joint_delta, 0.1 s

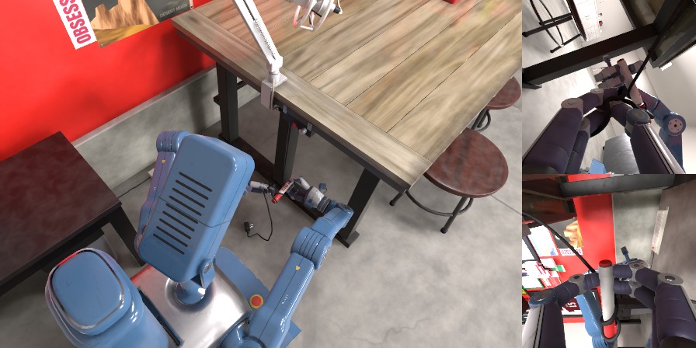R joints 115 -14 63 98 -92 52, 600 122 400, -16 99 3, -3 3 -100, 11, tips 0 -17 131, 12 11 130, -12 10 130. L joints 126 34 109 88 -81 -10, 555 162 353, 48 -86 16, -39 -5 92, 0, tips 0 -13 138, 12 4 142, -12 12 140. Torso joints 15. Camera -26 -311 1491, 43 40 -81, 71 -70 3

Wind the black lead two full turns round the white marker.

R504500501491499494489t500524483i500482490m500481486 L500502503497500498500t500482484i500521486m500514489
